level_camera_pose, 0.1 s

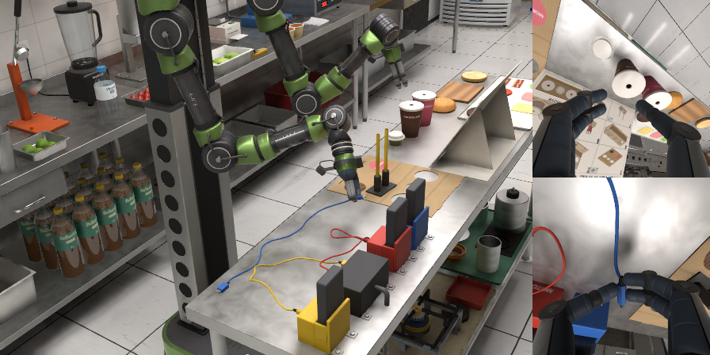R 193 902 1536, 22 98 -4, 9 2 100, 5, tips 0 -11 128, 12 10 130, -12 11 130. L 419 743 2070, 31 95 5, 7 -8 99, 40, tips 0 29 145, 12 -28 146, -12 -28 147. Base. Camera 965, -3 47 88, 100 7 0
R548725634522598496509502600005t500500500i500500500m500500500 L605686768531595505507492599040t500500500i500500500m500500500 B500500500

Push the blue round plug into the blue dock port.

R551727629512599497528499596000t500506497i500494497m500494497 L605686768531595506507492599040i500501500
